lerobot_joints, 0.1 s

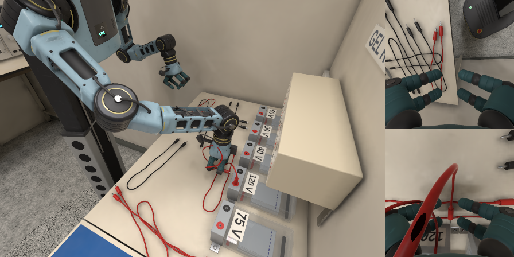R joints 44 28 -61 60 53 -75 -42, 525 -233 20, 0 0 -100, 37 93 -1, 24, tips 19 -20 109, 19 20 109, -19 20 109, -19 -20 109. L joints -14 25 -20 135 16 -98 4, 332 164 132, 22 -10 -97, -84 48 -24, 24, tips 19 20 109, 19 -20 109, -19 -20 109, -19 21 109. Torso joints 883. Base. Camera 466 -704 580, -6 78 -63, 100 6 -2
{"right_j1.pos": 44.4, "right_j2.pos": 27.8, "right_j3.pos": -60.7, "right_j4.pos": 60.0, "right_j5.pos": 53.3, "right_j6.pos": -74.5, "right_j7.pos": -41.6, "right_grip.pos": 22, "right_thumb_x.pos": 18.6, "right_thumb_y.pos": -20.0, "right_thumb_z.pos": 109.1, "right_index_x.pos": 18.6, "right_index_y.pos": 20.3, "right_index_z.pos": 108.9, "right_middle_x.pos": -18.6, "right_middle_y.pos": 19.9, "right_middle_z.pos": 108.9, "right_ring_x.pos": -18.6, "right_ring_y.pos": -20.1, "right_ring_z.pos": 109.0, "left_j1.pos": -14.3, "left_j2.pos": 24.7, "left_j3.pos": -20.0, "left_j4.pos": 135.4, "left_j5.pos": 16.4, "left_j6.pos": -97.7, "left_j7.pos": 3.5, "left_grip.pos": 21, "left_thumb_x.pos": 18.6, "left_thumb_y.pos": 20.3, "left_thumb_z.pos": 109.0, "left_index_x.pos": 18.6, "left_index_y.pos": -19.8, "left_index_z.pos": 109.2, "left_middle_x.pos": -18.6, "left_middle_y.pos": -20.5, "left_middle_z.pos": 109.2, "left_ring_x.pos": -18.6, "left_ring_y.pos": 20.5, "left_ring_z.pos": 109.2, "t1.pos": 883.2, "forward.pos": 0.0, "left.pos": 0.0, "turn_left.pos": 0.0}

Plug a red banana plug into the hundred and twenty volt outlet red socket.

{"right_j1.pos": 44.0, "right_j2.pos": 27.6, "right_j3.pos": -60.6, "right_j4.pos": 59.7, "right_j5.pos": 53.2, "right_j6.pos": -73.7, "right_j7.pos": -40.8, "right_grip.pos": 22, "right_thumb_x.pos": 18.6, "right_thumb_y.pos": -20.4, "right_thumb_z.pos": 109.6, "right_index_x.pos": 18.6, "right_index_y.pos": 20.2, "right_index_z.pos": 108.9, "right_middle_x.pos": -18.6, "right_middle_y.pos": 20.3, "right_middle_z.pos": 108.8, "right_ring_x.pos": -18.6, "right_ring_y.pos": -19.7, "right_ring_z.pos": 108.9, "left_j1.pos": -14.3, "left_j2.pos": 24.7, "left_j3.pos": -20.0, "left_j4.pos": 135.4, "left_j5.pos": 16.4, "left_j6.pos": -97.8, "left_j7.pos": 3.5, "left_grip.pos": 21, "left_thumb_x.pos": 18.6, "left_thumb_y.pos": 20.4, "left_thumb_z.pos": 109.0, "left_index_x.pos": 18.6, "left_index_y.pos": -19.8, "left_index_z.pos": 109.3, "left_middle_x.pos": -18.6, "left_middle_y.pos": -20.5, "left_middle_z.pos": 109.3, "left_ring_x.pos": -18.6, "left_ring_y.pos": 20.5, "left_ring_z.pos": 109.3, "t1.pos": 883.1, "forward.pos": -0.1, "left.pos": 0.0, "turn_left.pos": 0.0}
